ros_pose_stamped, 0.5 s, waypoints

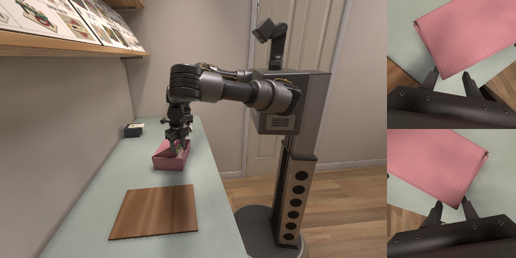R 524 -8 123, 5 17 -98, 68 -73 -9, 44. L 516 182 124, 6 -16 -98, -62 -78 9, 54. Base. Camera 277 968 552, 18 -91 -37, -98 -17 -5
right_pose: {position: {x: 0.5239, y: -0.0078, z: 0.1232}, orientation: {x: -0.928, y: -0.361, z: -0.053, w: 0.069}}
right_gripper: {position: 0.0438}
left_pose: {position: {x: 0.5159, y: 0.1818, z: 0.1237}, orientation: {x: 0.942, y: -0.323, z: 0.057, w: 0.067}}
left_gripper: {position: 0.0544}
base: {forward: 0.0000, left: 0.0000, turn_left: 0.000}

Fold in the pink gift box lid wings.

right_pose: {position: {x: 0.5107, y: -0.0050, z: 0.0975}, orientation: {x: -0.884, y: -0.460, z: -0.040, w: 0.080}}
right_gripper: {position: 0.0476}
left_pose: {position: {x: 0.5039, y: 0.1778, z: 0.0977}, orientation: {x: 0.902, y: -0.422, z: 0.041, w: 0.076}}
left_gripper: {position: 0.0488}
